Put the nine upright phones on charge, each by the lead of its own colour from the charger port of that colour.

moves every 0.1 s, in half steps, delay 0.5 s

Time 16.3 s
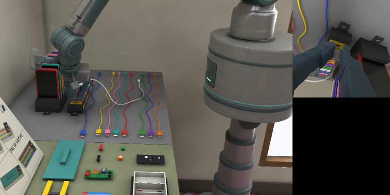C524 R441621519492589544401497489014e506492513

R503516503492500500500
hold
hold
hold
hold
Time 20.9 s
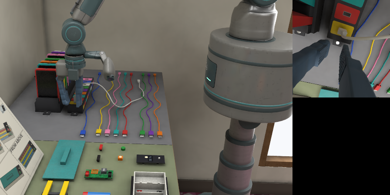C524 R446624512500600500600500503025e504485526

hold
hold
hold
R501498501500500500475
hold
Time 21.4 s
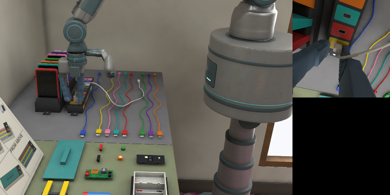C524 R445625521500600500600500503025e503485531

hold
hold
hold
hold
hold
hold
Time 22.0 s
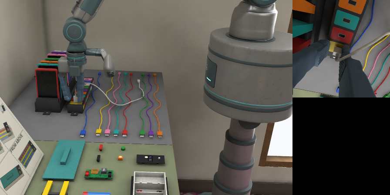C524 R445625522500600500600500502017e503485532

R503468500
R501438501
R501412501
R507416507
R519440529
R531460556499500499500
R545480581496502498500
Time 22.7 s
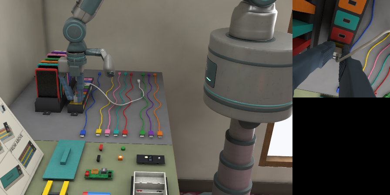C524 R445624522500600500600500502015e504485532

R551490592
R555498597497500497500
R549498596
R525498597497500497500
R496496592
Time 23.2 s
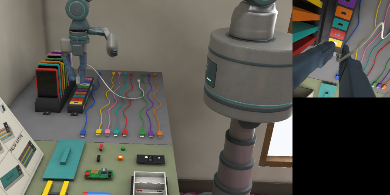C524 R449607530500600499600500502015e511468539

R459498576
R437502559
R438520542
R454538530
R475548515
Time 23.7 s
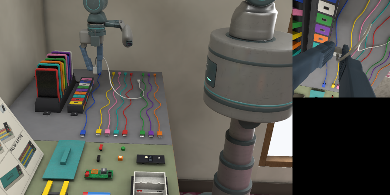C524 R458606552501600496600499502015e513464552

R493546504
R501528499
hold
hold
hold
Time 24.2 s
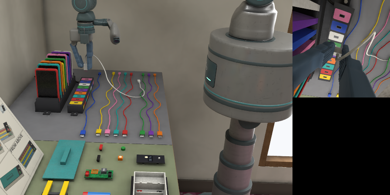C524 R445612567503600496600497502015e506478561

hold
hold
R503498497
R502498496
hold
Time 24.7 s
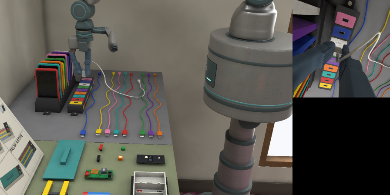C524 R444617568502600496600498502015e505481561

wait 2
R503512500496500501500
R504526499492500500500
R504530499
R501520499
R501514499
R503512497
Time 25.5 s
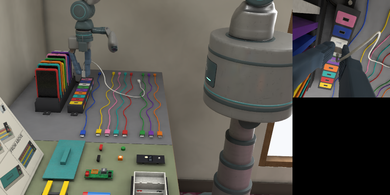C524 R444617567502600496600498502015e505481561

R504508499
hold
hold
R503512497
R503520497
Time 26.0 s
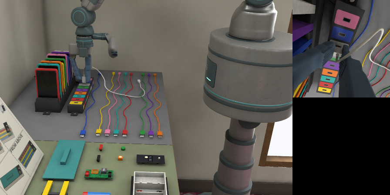C524 R444623567502600492600498502015e503486562

R504526499
R504530499
R504528499
R504522499
R504512499
R504502499
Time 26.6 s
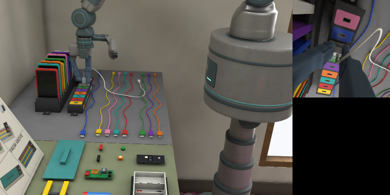C524 R444624567502600492600499502015e503487562

R504500499
hold
R504500499500500500500
hold
hold
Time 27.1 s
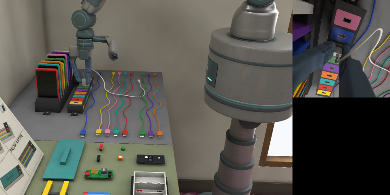C524 R444626567501600492600499502014e503488563

R504500499500500500510
R504500499500500500507
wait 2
R501494499
R501480499
R501462499
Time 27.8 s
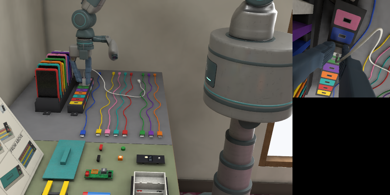C524 R444626567501600492600499502014e503487563

R503440497
R507426493501502499500
R516428482504522496500
R529446470509544492500
R540470457513564488500
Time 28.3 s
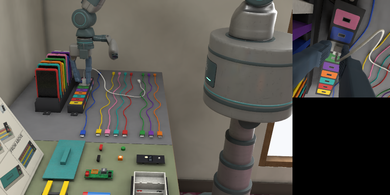C524 R444623567501600492600499502022e504485562

R547484451516574485500
R550490445516580482500
R551490444516582485500
R554492444516582485500
R554492444516580485500
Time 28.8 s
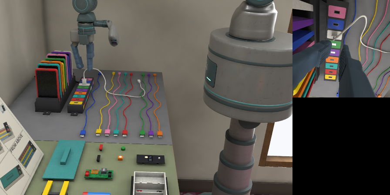C524 R448609563504600496598496481022e508474559

R553492445516580485500
R553494442515580484500
R556496440509580480500
R560498433501578477500
R566500424487574474500
